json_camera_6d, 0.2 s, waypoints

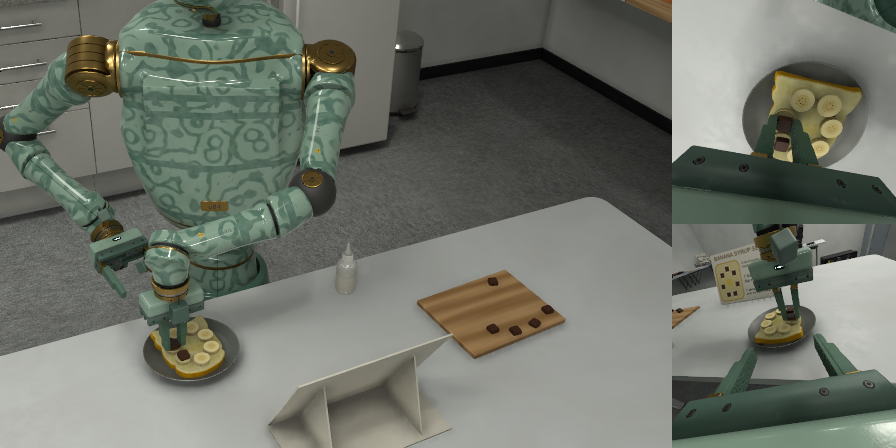R -393 120 1764, 60 68 -42, -76 32 -57, 80. L -313 224 1681, -7 83 55, 85 -25 47, 20. Base. Camera 1176, 6 -83 -55
{"right": {"position": [-0.393, 0.120, 1.764], "rotation": [0.255, -0.657, -0.709, -0.762, 0.316, -0.566], "gripper": 0.080}, "left": {"position": [-0.313, 0.224, 1.681], "rotation": [-0.528, -0.499, 0.687, 0.847, -0.247, 0.471], "gripper": 0.020}, "base": [0.000, 0.000, 0.000]}

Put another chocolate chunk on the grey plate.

{"right": {"position": [-0.392, 0.120, 1.764], "rotation": [0.255, -0.657, -0.709, -0.762, 0.316, -0.566], "gripper": 0.080}, "left": {"position": [-0.313, 0.226, 1.682], "rotation": [-0.528, -0.499, 0.687, 0.847, -0.246, 0.472], "gripper": 0.025}, "base": [0.000, 0.000, 0.000]}
